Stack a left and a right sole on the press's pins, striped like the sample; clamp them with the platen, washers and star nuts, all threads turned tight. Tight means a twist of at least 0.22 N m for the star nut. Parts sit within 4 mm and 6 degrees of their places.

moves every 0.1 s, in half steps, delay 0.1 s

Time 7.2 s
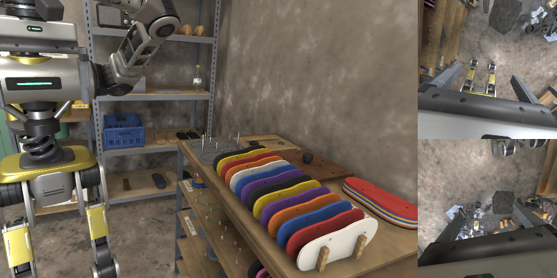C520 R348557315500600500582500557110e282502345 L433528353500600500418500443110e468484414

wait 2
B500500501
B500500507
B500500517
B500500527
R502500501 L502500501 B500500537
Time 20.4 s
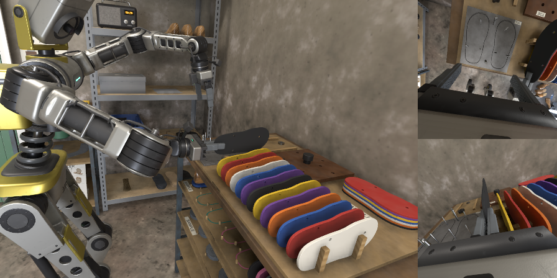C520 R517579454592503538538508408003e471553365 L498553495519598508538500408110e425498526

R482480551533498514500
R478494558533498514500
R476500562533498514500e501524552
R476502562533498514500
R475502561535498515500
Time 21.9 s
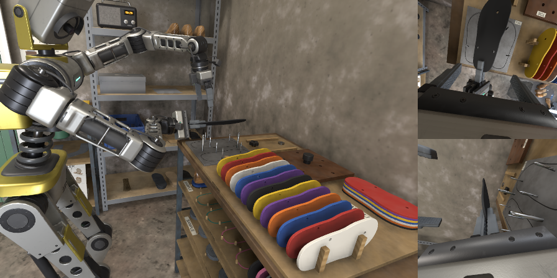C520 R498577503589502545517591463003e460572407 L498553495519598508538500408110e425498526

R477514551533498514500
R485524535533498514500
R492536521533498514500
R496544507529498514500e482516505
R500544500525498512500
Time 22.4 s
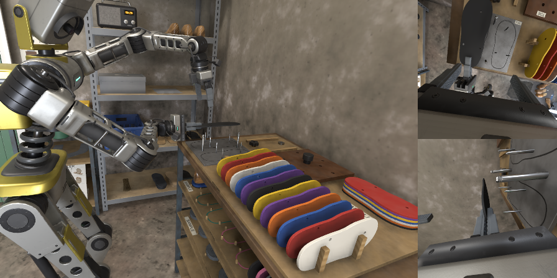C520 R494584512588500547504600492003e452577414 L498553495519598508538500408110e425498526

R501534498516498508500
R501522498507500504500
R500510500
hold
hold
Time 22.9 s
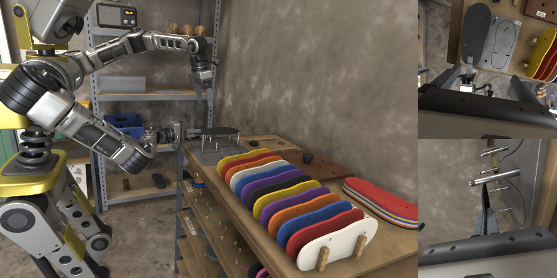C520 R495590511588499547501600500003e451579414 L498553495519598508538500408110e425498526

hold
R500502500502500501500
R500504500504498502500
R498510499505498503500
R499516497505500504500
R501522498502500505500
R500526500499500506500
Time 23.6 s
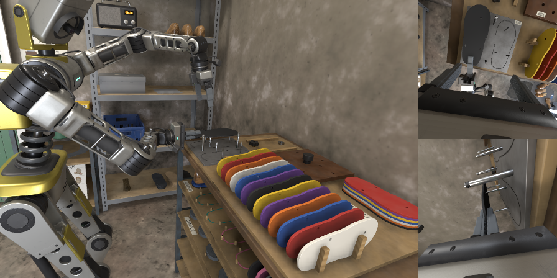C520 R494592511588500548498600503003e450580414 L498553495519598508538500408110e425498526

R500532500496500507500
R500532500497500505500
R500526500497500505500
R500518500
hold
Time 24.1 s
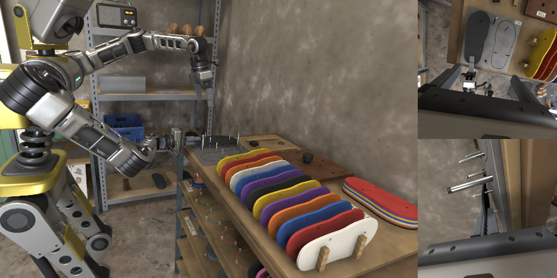C520 R495600511587506548493600501003e448581414 L498553495519598508538500408110e425498526

hold
hold
R500500500500500500510
R500498500500500500504
R496496498500500500508
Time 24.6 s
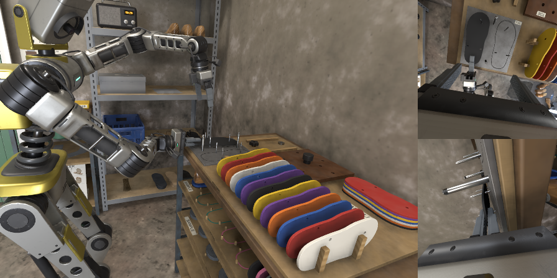C520 R494600511587506548492600501005e448581414 L498553495519598508538500408110e425498526

R489496495
R477496489
R460496481498500499500
R453494468493500496500e502512472
R459492456487500494500
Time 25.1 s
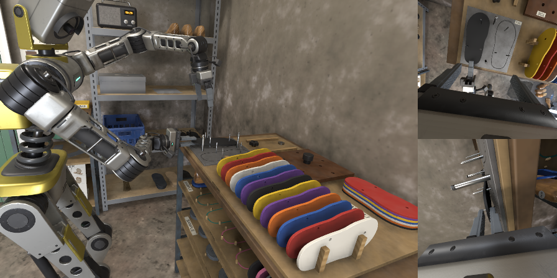C520 R487599507587507548493600498013e447584410 L498553495519598508538500408110e425498526

R474490445480500490505
R488492434473502487500
R499492430469502482500
R507492430467500481500
R516494432469500482500e531482442
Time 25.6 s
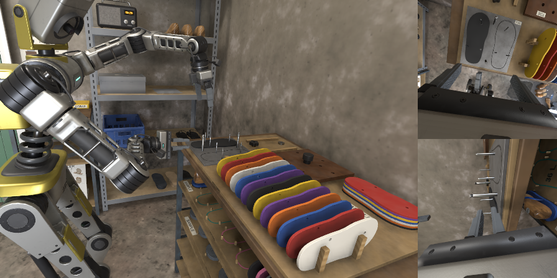C520 R484597490588507546506596474018e453584395 L498553495519598508538500408110e425498526

R523496431468500484500e530476443
R524498432468502484503e525476443
R526498433469502482500e523476444
R526500433468500484500
R529500432468500484500
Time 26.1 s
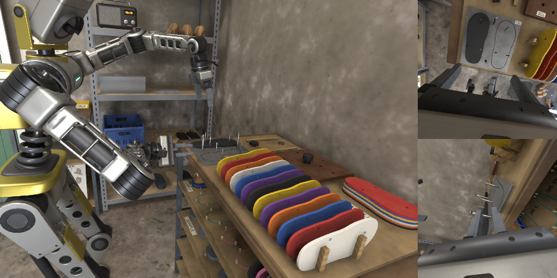C520 R490596471590507544520582446021e460577379 L498553495519598508538500408110e425499526

R528500434468500484500
R528498434469502482500
R526498433468502484500
R526498433468500484500e509462446
R526500433468500484500e506460447
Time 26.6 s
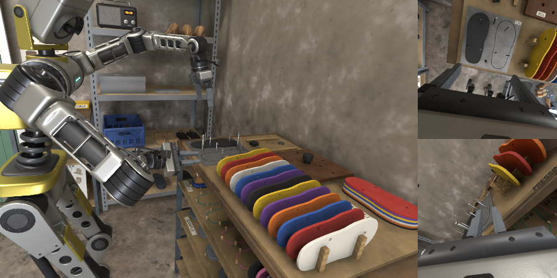C520 R497596453591507541530558425021e462569363 L498553495519598508538500408110e425498526

R526498433469500482500e500464449
R526498433469500482500
R528500434468502484500
R532500435468502484500
R534504439468500484500
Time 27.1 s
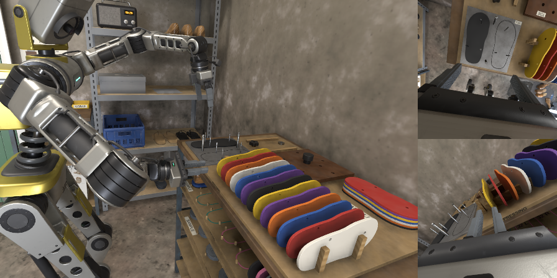C520 R505596435592504539537528411021e461560350 L498553495519598508538500408110e425498526

R542506445469500485500
R549510455471500486500
R555510469475500488500e504482495
R560506487484502492500e513486511
R556504503491502496500
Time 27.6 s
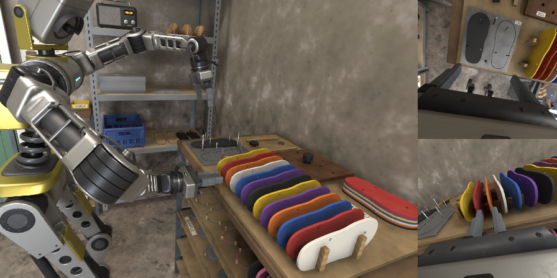C520 R518598425592503538538502408021e461554345 L498553495519598508538500408110e425498526

R551504514496500498500
R541502516
R528500511
R513500506
R504500502
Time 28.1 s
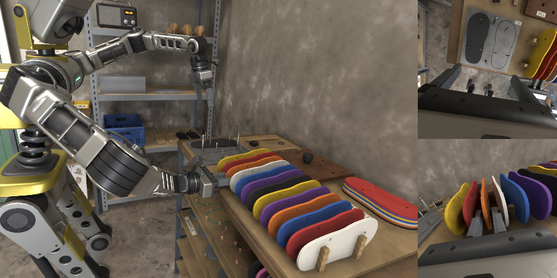C520 R528598428592502538538500408021e463554350 L498553495519598508538500408110e425498526

hold
hold
R500500500500500500479
hold
R500500500
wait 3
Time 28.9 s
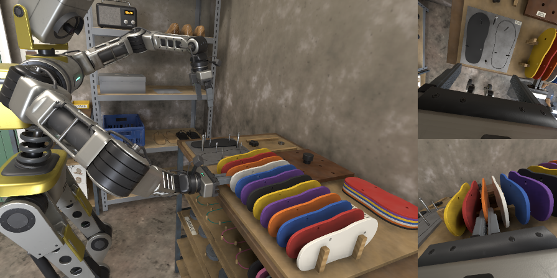C520 R528598428592503538538500408004e463554350 L498553495519598508538500408110e425498526

R500494500
R500486500
R500466500
R500444500
R499422502e500460478
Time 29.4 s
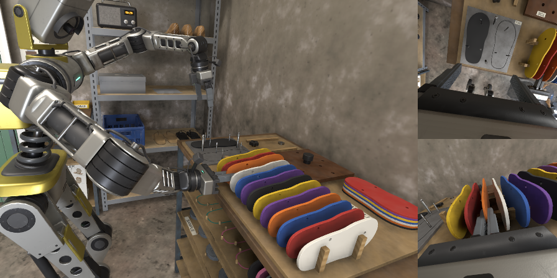C520 R528593428592503538538500408003e463551347 L498553495519598508538500408110e425498526

R498408504504500502500e500454478
R497410512510500503500e500462482
R490422524517498506500e504476497
R483444543524498510500e512488512
R477468560530498512500
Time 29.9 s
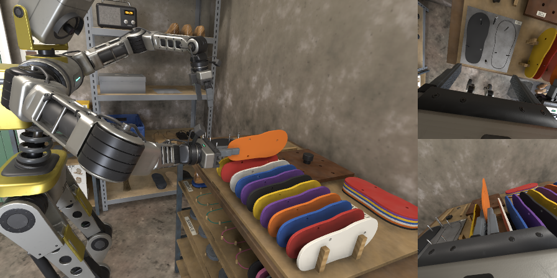C520 R526571431592503539538510408003e464543345 L498553495519598508538500408110e425498526

R472488571531500513500
R469500576532500516500
R468506578532498516500
R468506578533498514500
R468508580533498514500e515532570
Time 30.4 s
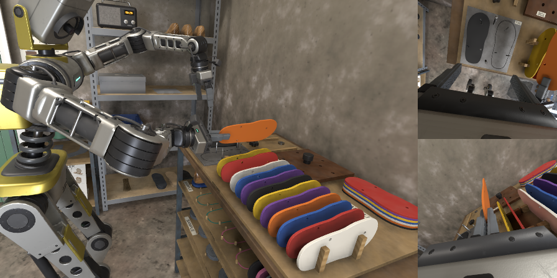C520 R518569451591504541536541416003e470551361 L498553495519598508538500408110e425498526

R469510581533498514500
R468510578531498515500
R468512578531498515500
R468512578533498514500
R468512578533498514500
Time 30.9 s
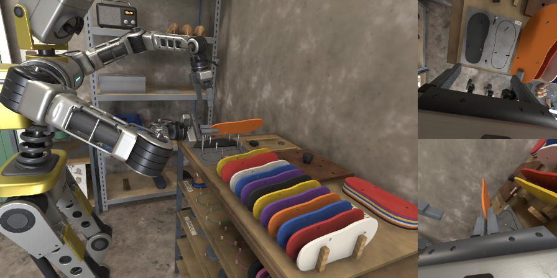C520 R511572470590504543530566431003e471559376 L498553495519598508538500408110e425498526

R468512578533498514500e487528572
R469510576532498516500
R468512578531498515500
R468512578531498513500
R467512577533498514500
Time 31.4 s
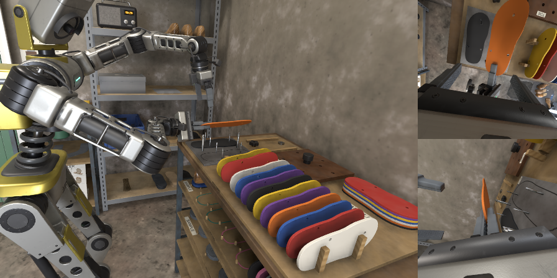C520 R502575494589503545519589458003e464569400 L498553495519598508538500408110e425498526

R468510575532498516500
R472516566532498516500
R480530550533498514500
R487542531530498512500
R494550513525498512500e480518510
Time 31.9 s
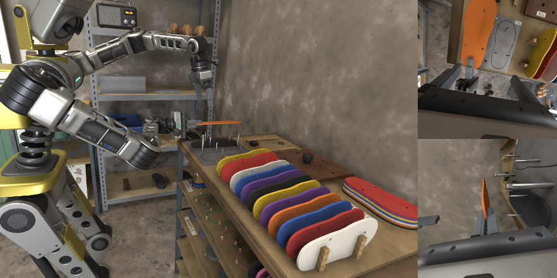C520 R495581511588500547506599488003e454576414 L498553495519598508538500408110e425498526

R499546502520498510500e487514500
R501532498511498505500e489510499
R500518500504500502500e494504499
R500508500502500501500
hold
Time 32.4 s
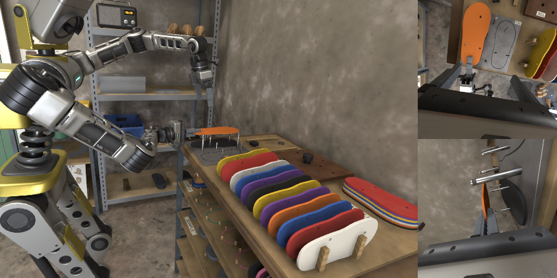C520 R495589512588500548500600500003e452578414 L498553495519598508538500408110e425498526

R501498498
hold
hold
R500502500
R500506500
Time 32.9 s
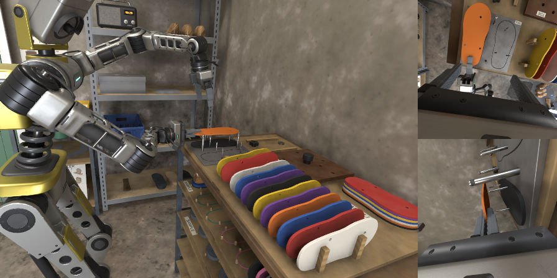C520 R495589512588500548500600500003e452578414 L498553495519598508538500408110e425498526

R498510499
R499514497499500502500
R501520498498500504500
R503524499498500504500
R500528500497500505500
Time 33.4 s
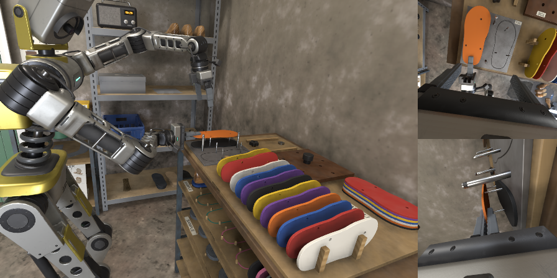C520 R495594511588502548498600499003e451579414 L498553495519598508538500408110e425498526

R500528500496500507500
R500522500497500505500
R500516500498500504500
hold
R500502500
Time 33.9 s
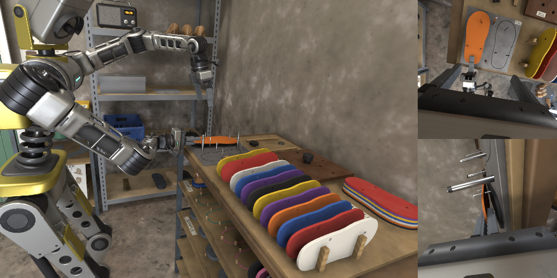C520 R495599511588507548494600497003e449580414 L498553495519598508538500408110e425498526

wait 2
R500500500500500500510
R500498500500500500504
R495496497500500500505
R487496494
R473496487
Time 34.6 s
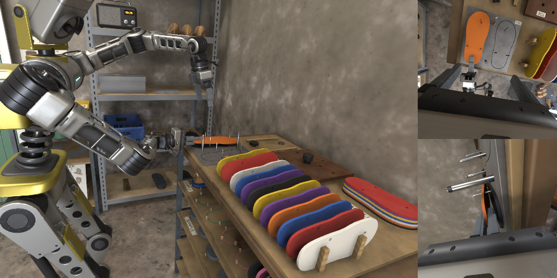C520 R494599511588507548494600497013e449580414 L498553495519598508538500408110e425498526

R458494477498500499500
R454494462491500496503
R464494447484500492500e513508455
R477494433478500487504e522500446
R490494424470500483500e528496438
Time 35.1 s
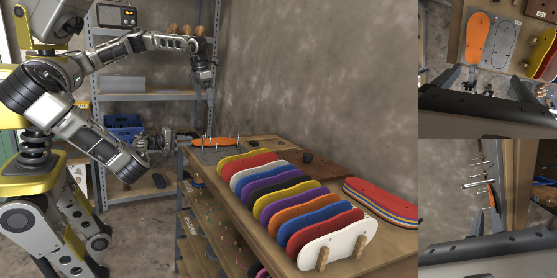C520 R485597503588507548497600491016e450583406 L498553495519598508538500408110e425498526

R505494418466502483500e530490434
R518496418466502483500
R526496419467500481500
R530498421467500481500
R532498422467502481500
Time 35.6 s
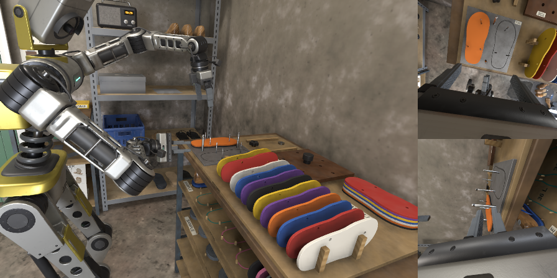C520 R486596481589508545511592462020e458580388 L498553495519598508538500408110e425498526

R532500422466502483500e523466435
R532498420466500483500e521460435
R532498420466500483500e513462433
R532498422467500481500e508464435
R532498422467500481500e504462437
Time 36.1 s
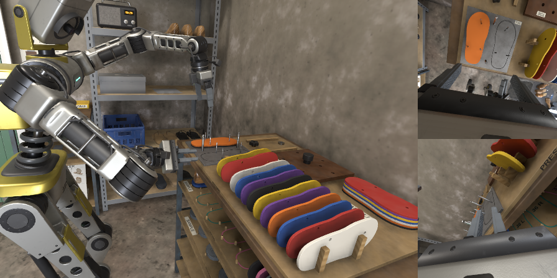C520 R495596458590507542526570433020e463569366 L498553495519598508538500408110e425498526

R532498422466502483500e500460436
R532498422466502483500e495460437
R532500422466500483500e491460440
R530500421468500484500e487462440
R533500423469500482500e484464446
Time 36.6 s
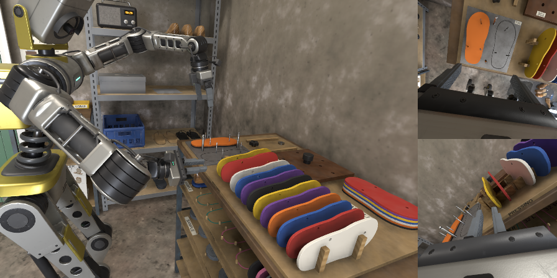C520 R504595437591506540535540415020e461558349 L498553495519598508538500408110e425499526

R539500425467500481500e484464452
R545506431466502483500
R551510441468502484500
R559510457473500487500
R563508480482500491500
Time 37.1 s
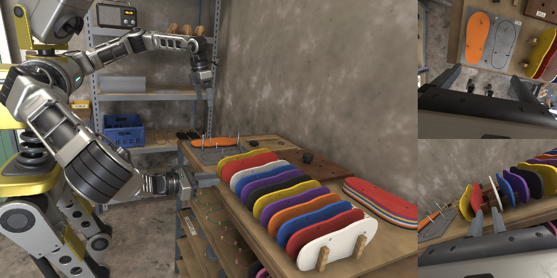C520 R516597419592503538538508408020e458551340 L498553495519598508538500408110e425498526

R561506499489500495500
R556504514
R543500517
R527500513e514498520
R515500505
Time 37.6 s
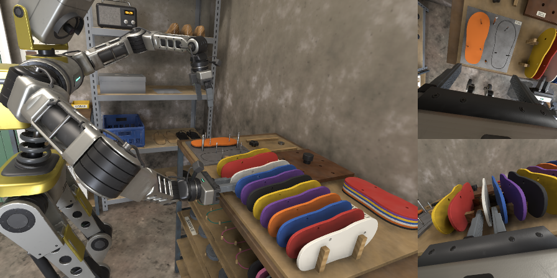C520 R530598420592502538539500408020e462551345 L498553495519598508538500408110e425498526

hold
hold
hold
R500500500500502500480
hold
R499500502500500500500
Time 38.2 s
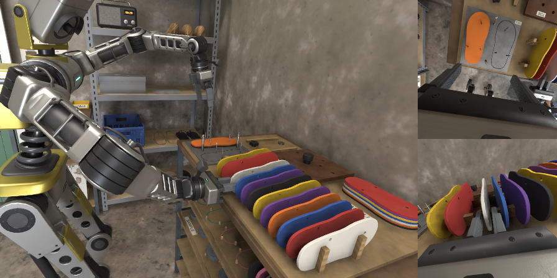C520 R531598420593503538538500407007e462551346 L498553495519598508538500408110e425498526

hold
R500494500
R500486500
R500466500
R500444500
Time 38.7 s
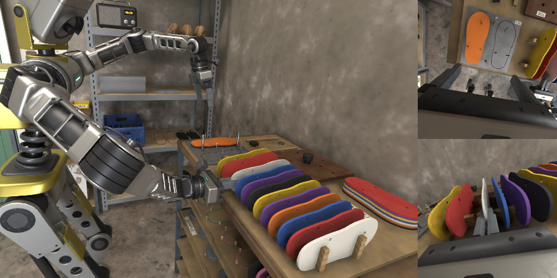C520 R531597420592503538538500408003e462550346 L498553495519598508538500408110e425498526

R499422502
R498408504502500501500
R494408513510500503500e494460479
R489422528517498506500e503470495
R482444547524498510500e514484513
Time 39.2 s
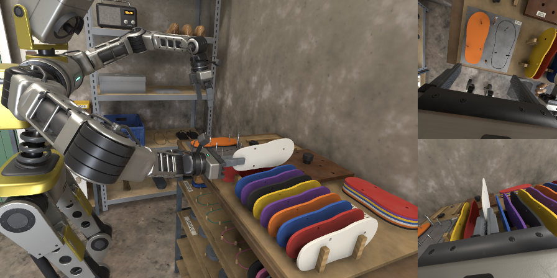C520 R530574422592503538538505408003e460540339 L498553495519598508538500408110e425498526

R475470566530498512500e524506534
R470490579531498513500e531520551
R468500584532498516500e532526558
R468502584532498516500e530528566
R466504583533498514500
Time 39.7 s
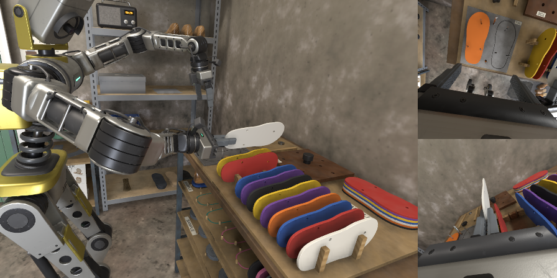C520 R524569439591503540537532413003e466543349 L498553495519598508538500408110e425498526

R466506583533498514500
R465508585533498514500
R467510586532498516500
R467512586532498516500e506536579
R466512583533498514500e502534579
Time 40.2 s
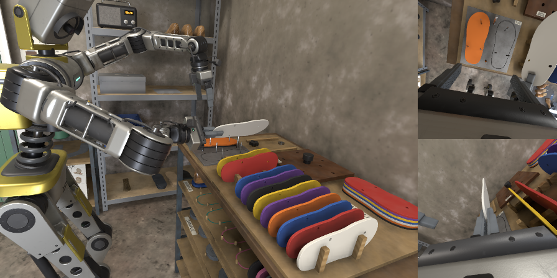C520 R514570462590503543532561428003e471553368 L498553495519598508538500408110e425498526

R466512583531498513500
R466512583531498515500
R466510583533498514500
R466512583533498514500
R466514583532498516500e473528578
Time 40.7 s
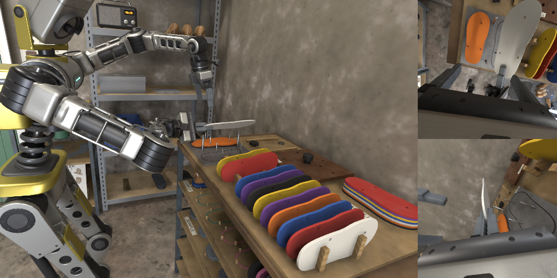C520 R505574485589502545523584451003e469563389 L498553495519598508538500408110e425498526

R466512583532498516500e470522579
R466512583533498514500e464522578
R468520574531498513500
R475528559531498513500
R484540537531498515500
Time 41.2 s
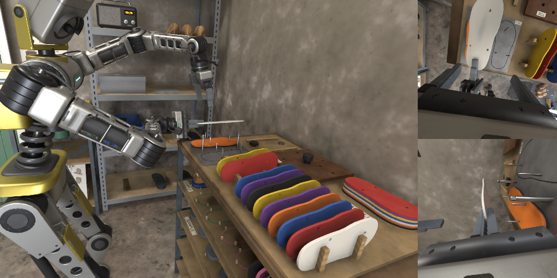C520 R496578508589500547509598482003e458572413 L498553495519598508538500408110e425498526

R492550516527498513500
R498548504518498509500
R500534500511498505500
R500518500
hold
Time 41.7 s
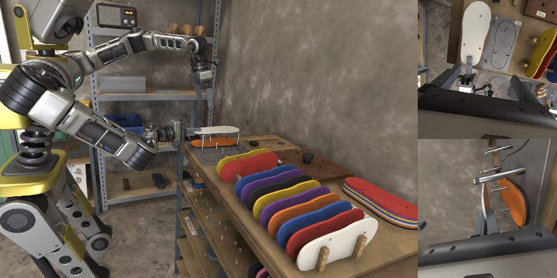C520 R495589512588500548500600500003e453577415 L498553495519598508538500408110e425498526

hold
hold
R501502498
R502506496
R502510496
R501514498
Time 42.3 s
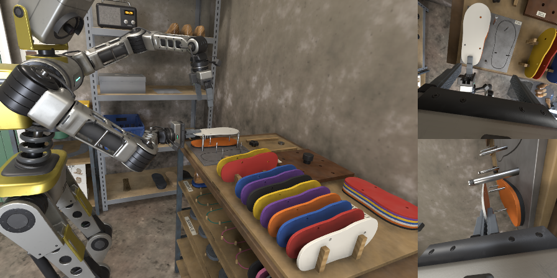C520 R495590511588500548500600500003e452577414 L498553495519598508538500408110e425498526

R500518500499500502500
R498520499498500504500
R498522499498500508500
R500524500498500508500
R502518501497500505500
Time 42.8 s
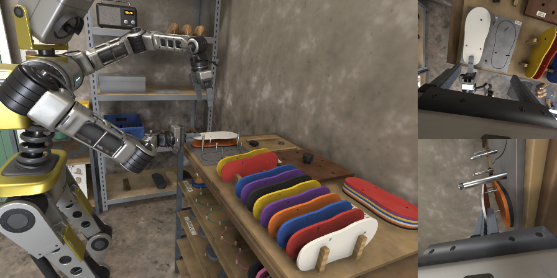C520 R494595511588504548496600499003e451578414 L498553495519598508538500408110e425498526

R500512500498500504500
hold
hold
hold
R500500500500500500510
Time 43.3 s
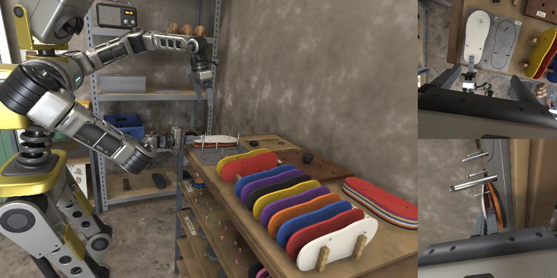C520 R495598511588506548494600498003e451579414 L498553495519598508538500408110e425498526

R500498500500500500504
R496500498
R487498494e505498494
R473494487498500499508
R456492476
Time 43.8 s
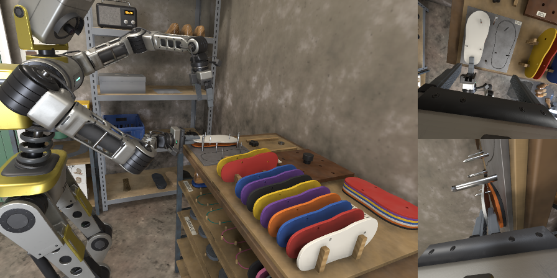C520 R492597510588506548494600497012e451579413 L498553495519598508538500408110e425498526

R449496459493500496504
R462498441485500490500
R480498428476500486504
R494498417469500485500e528494434
R507498412466502483500e533484429
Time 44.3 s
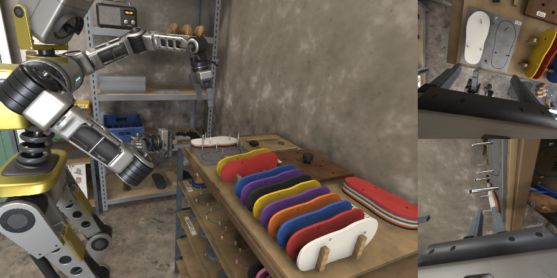C520 R483596494588507547502598481020e455581399 L498553495519598508538500408110e425498526

R521500412467502481500e533478429
R530500412467502481500
R535498415466500483500
R535498415466500483500
R535500415467502481500
